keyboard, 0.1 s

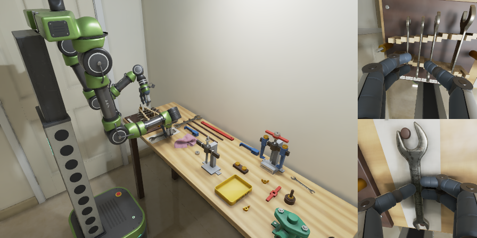R -104 824 1233, -11 98 18, 54 21 -82, 7, tips 0 -11 129, 12 13 130, -12 12 130. L -248 695 1447, -2 99 10, 59 10 -80, 21, tips 0 20 145, 12 -18 146, -12 -19 147. Base. Camera 1679, -1 50 87, 100 2 0

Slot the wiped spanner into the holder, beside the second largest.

R> r3 x7 L> x1
